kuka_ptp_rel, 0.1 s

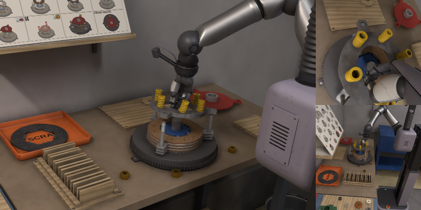R joints 138 12 48 106 -55 -58 134, 453 38 160, -13 52 -85, 39 -76 -52, 0, tips 19 55 88, 19 55 103, 9 56 103, -8 37 47. Torso joints 780. Base. Camera -394 772 676, 71 -57 -41, -60 -80 8

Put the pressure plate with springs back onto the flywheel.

PTP_REL {A1 -0.43, A2 0.72, A3 -0.65, A4 0.59, A5 0.47, A6 2.01, A7 -1.06}
SET_thumb({thumb_x -5.9, thumb_y -41.7, thumb_z 20.8})
SET_index({index_x 3.3, index_y 21.0, index_z 9.8})
SET_middle({middle_x 2.4, middle_y 21.7, middle_z 13.4})
SET_ring({ring_x 0.0, ring_y -2.5, ring_z 7.9})
